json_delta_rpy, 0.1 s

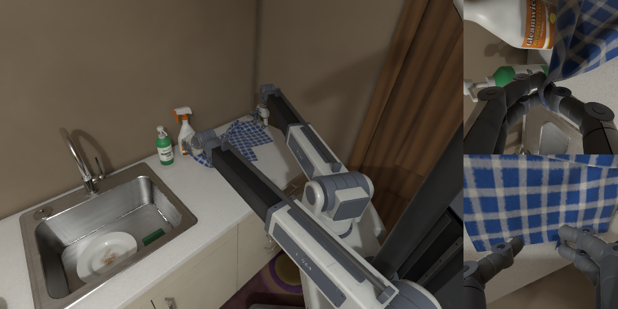R 247 -884 992, 7 -29 -95, 49 -82 29, 38, tips 0 -28 145, 12 27 147, -12 27 147. L 588 -528 1060, 48 -63 -62, -48 40 -78, 0, tips 0 8 144, 12 -2 146, -12 -2 146. Camera 323 340 1675, 6 -80 -60, -100 -7 -1

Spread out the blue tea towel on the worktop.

{"right": {"position": {"x": -10.0, "y": 7.2, "z": -1.3}, "rotation": {"roll": 3.4, "pitch": 0.5, "yaw": -1.5}}}
